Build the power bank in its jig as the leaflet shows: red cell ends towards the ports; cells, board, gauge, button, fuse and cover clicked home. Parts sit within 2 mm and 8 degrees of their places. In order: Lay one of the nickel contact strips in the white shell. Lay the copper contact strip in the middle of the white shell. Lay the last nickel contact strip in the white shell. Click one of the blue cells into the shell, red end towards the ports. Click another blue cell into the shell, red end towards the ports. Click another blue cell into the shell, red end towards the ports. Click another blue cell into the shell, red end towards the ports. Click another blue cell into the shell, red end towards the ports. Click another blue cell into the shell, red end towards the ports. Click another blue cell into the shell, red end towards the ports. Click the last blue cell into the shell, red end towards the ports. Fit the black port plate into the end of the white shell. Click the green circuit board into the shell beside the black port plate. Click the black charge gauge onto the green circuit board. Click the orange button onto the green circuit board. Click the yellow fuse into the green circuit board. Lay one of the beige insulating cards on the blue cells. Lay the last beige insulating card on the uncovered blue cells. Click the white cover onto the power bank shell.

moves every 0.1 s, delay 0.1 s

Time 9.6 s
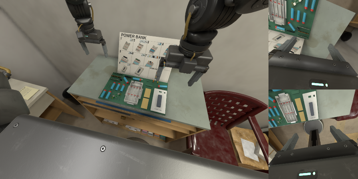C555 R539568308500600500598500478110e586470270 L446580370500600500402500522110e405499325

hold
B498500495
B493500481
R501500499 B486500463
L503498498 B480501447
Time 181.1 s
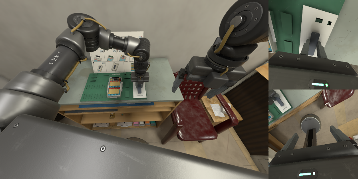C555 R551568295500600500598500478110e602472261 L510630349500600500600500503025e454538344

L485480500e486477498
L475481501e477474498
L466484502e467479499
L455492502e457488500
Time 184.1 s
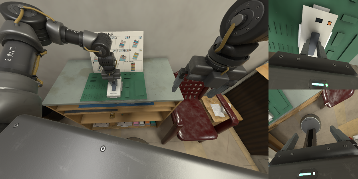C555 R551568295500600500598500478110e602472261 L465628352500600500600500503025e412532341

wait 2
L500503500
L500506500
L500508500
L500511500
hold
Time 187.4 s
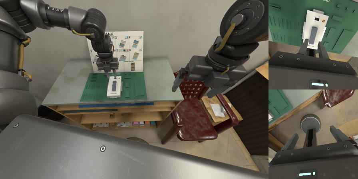C555 R551568295500600500598500478110e602472261 L465608352500600500600500503034e409518336

hold
L500500500
hold
hold
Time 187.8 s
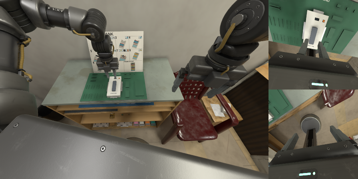C555 R551568295500600500598500478110e602472261 L465608352500600500600500503034e409518336

hold
hold
hold
hold
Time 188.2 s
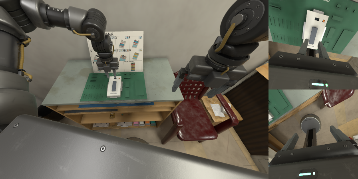C555 R551568295500600500598500478110e602472261 L465608352500600500600500503034e409518336

done
